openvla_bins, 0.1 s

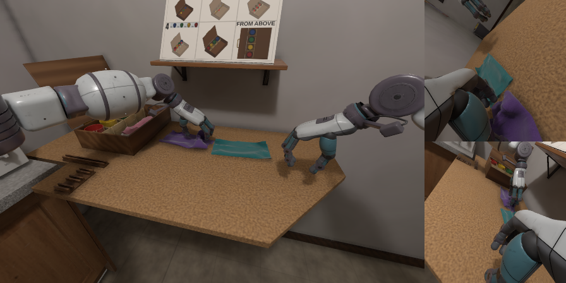R 269 67 503, 0 85 53, -80 -32 51, 40, tips 21 28 153, 30 88 155, 6 88 154. L -69 -32 769, 9 62 78, -96 -14 23, 74, tips 21 -11 153, 30 -105 154, 6 -105 154. Base. Head 10 32. Camera 1327, 0 -85 -52

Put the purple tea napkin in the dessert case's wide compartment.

128 128 128 128 128 128 85 128 128 128 128 128 128 128 128 128 122 125 127 133 128 126 158 128 128 128 128 128 128 128 128 128 128 128 128 128 128
